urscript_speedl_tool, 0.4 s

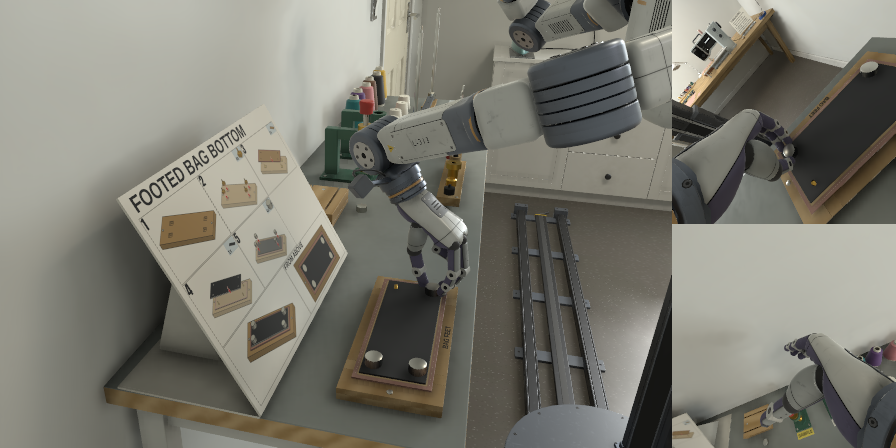R 119 56 1394, -53 57 -62, -71 11 70, 96, tips 15 -12 123, 21 106 124, 4 106 125, -13 107 122, -28 104 102. L 154 468 780, 0 100 1, -88 0 48, 15, tips 14 -33 124, 24 -65 126, 6 -60 125, -10 -43 56, -22 -42 51. Base. Camera 515, 1 43 90, 100 -2 0

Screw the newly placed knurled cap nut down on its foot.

speedl(in_tool([0.000, 0.000, 0.000, 0.00, 0.00, 0.00]), a=5) # right
rq_move(0) # right
set_thumb([0.000, 0.000, 0.000]) # right
set_index([0.000, 0.000, 0.000]) # right
set_middle([0.000, 0.000, 0.000]) # right
set_ring([0.000, 0.000, 0.000]) # right
set_little([0.000, 0.000, 0.000]) # right
speedl(in_tool([-0.133, 0.120, -0.049, -0.01, 0.00, -0.93]), a=5) # left
rq_move(178) # left
set_thumb([0.000, 0.027, 0.000]) # left
set_index([0.000, -0.022, 0.001]) # left
set_middle([0.000, -0.028, 0.001]) # left
set_ring([0.000, 0.006, 0.011]) # left
set_little([-0.001, 0.002, 0.002]) # left
set_base([0.000, 0.000, 0.000])
